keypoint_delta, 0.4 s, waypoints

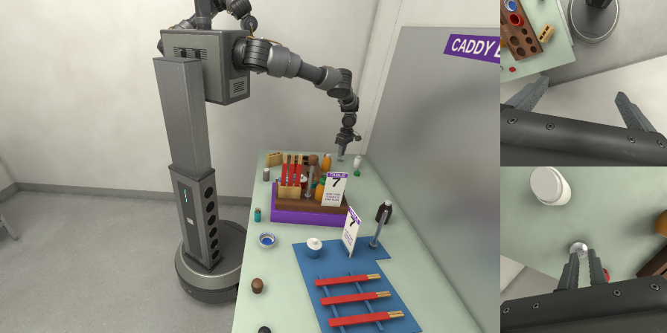R 523 640 1213, -2 100 0, -78 -1 -63, 16. L -6 208 1331, 0 100 0, -81 0 58, 110. Base. Camera 1507, 0 51 86, 100 0 0

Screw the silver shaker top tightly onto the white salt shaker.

R505508504503499500504500499 L500500499 B500500500
